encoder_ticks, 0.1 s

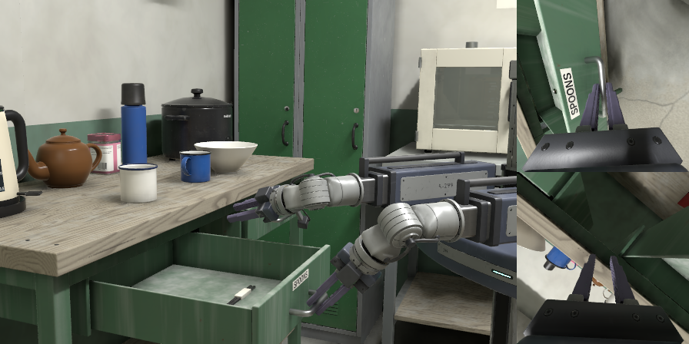R joints -5 11 22 -70 -66 45, 595 -330 805, 48 -82 -32, 60 57 -57, 28. L joints 0 3 20 37 -69 35, 559 40 703, 36 -56 -75, -54 53 -65, 12. Torso joints 393. Camera 1054 988 1122, -36 -92 -15, -93 36 1
1995,11,22,1256,1298,2557,28,2053,3,20,2466,1260,2445,12,393

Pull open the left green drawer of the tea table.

1960,24,35,1231,1272,2559,28,2055,2,18,2461,1260,2442,32,393
